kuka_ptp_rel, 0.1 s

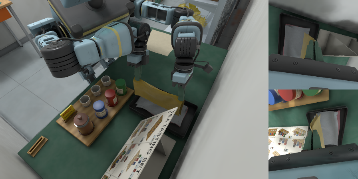R joints 139 11 -96 105 95 -98 74, 449 -31 185, 23 -25 -94, -27 91 -31, 2. L joints 122 15 -79 71 80 -80 -105, 656 27 186, 32 -22 -92, 27 -91 31, 2. Torso joints 371. Base. Camera 832 -354 729, -49 38 -78, 65 76 -4

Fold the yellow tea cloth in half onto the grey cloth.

R: PTP_REL {A1 0.00, A2 -0.07, A3 0.00, A4 -0.06, A5 0.01, A6 -0.02, A7 0.00}
R: GRIP(0.0)
L: PTP_REL {A1 -0.01, A2 0.06, A3 0.01, A4 0.05, A5 0.01, A6 0.01, A7 -0.01}
L: GRIP(0.0)
